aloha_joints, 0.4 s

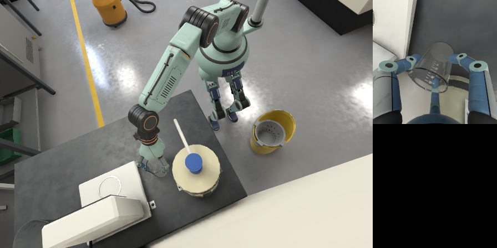R joints 56 49 55 23 50 -155, 444 -589 64, 35 -20 -91, 5 98 -20, 65, tips 0 -40 146, 34 20 146, -35 21 146. Torso joints 230. Camera 674 -458 800, -43 6 -90, 39 91 -12
[0.971, 0.858, 0.966, 0.402, 0.869, -2.701, 0.45, 0.000, -0.040, 0.146, 0.034, 0.020, 0.146, -0.035, 0.021, 0.146, 0.230]

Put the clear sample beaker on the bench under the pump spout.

[0.974, 0.842, 0.948, 0.394, 0.901, -2.689, 0.35, 0.000, -0.018, 0.140, 0.006, 0.005, 0.135, -0.007, 0.002, 0.135, 0.230]
